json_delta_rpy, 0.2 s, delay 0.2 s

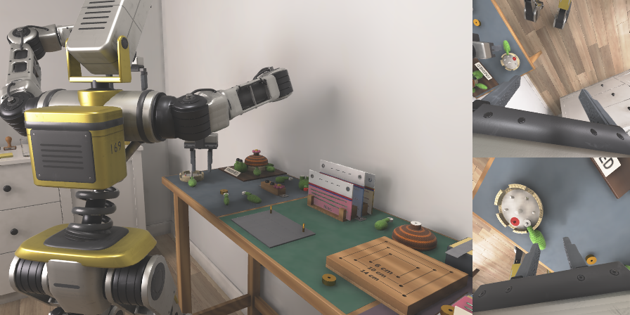R 389 -148 63, 0 1 -100, 12 -99 -1, 44. L 389 108 317, 0 0 -100, 0 100 0, 110. Base. Camera -742 -464 383, 96 16 -23, 17 -99 0

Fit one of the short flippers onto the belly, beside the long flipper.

{"right": {"position": {"x": 17.0, "y": -55.3, "z": 0.2}, "rotation": {"roll": 0.3, "pitch": -0.1, "yaw": -19.5}}}
